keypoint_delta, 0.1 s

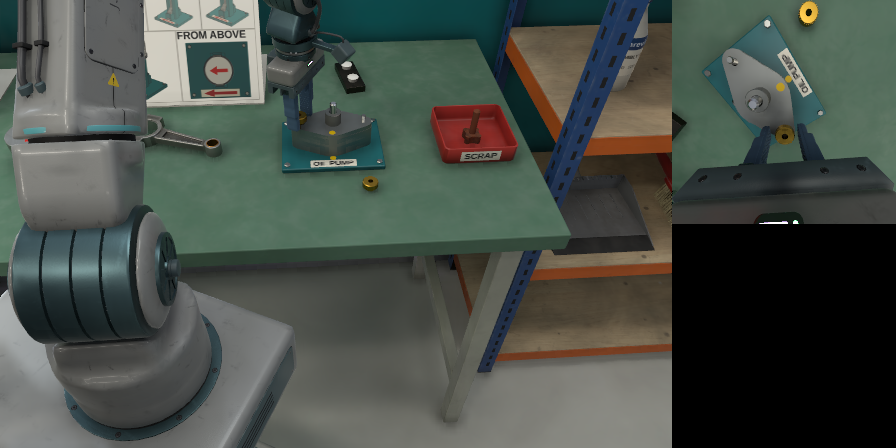R -60 555 782, 1 100 0, -42 1 -91, 38. Base. Camera 625, 0 73 69, 100 0 0

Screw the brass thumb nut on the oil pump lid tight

R501500500471500504528499494 B500500500
